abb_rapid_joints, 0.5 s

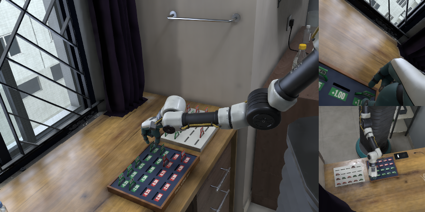R joints 24 17 53 -2 -41 29, 558 -444 808, 6 -3 -100, 87 -49 6, 13, tips 15 27 125, 16 66 126, 6 44 71, -10 41 64, -21 38 58. Torso joints 447. Base. Camera 315 503 1531, 18 -85 -50, -98 -15 -9
MoveAbsJ [24.3,17.2,53.5,-2.4,-41.3,28.5], vmax, fine, tool0;
g_MoveTo 12.7;
Set_thumb [15.0,27.3,124.6];
Set_index [15.6,66.4,125.7];
Set_middle [6.3,43.6,70.9];
Set_ring [-10.2,41.1,63.5];
Set_little [-21.2,38.4,58.1];
Set_torso [447.2];
Set_base [0.0,0.0,0.0];

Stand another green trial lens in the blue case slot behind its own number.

MoveAbsJ [16.9,27.6,66.9,10.2,-47.9,25.4], vmax, fine, tool0;
g_MoveTo 12.6;
Set_thumb [15.1,26.7,124.8];
Set_index [15.1,66.7,125.7];
Set_middle [6.3,43.5,73.6];
Set_ring [-10.1,40.1,65.7];
Set_little [-21.4,39.4,59.5];
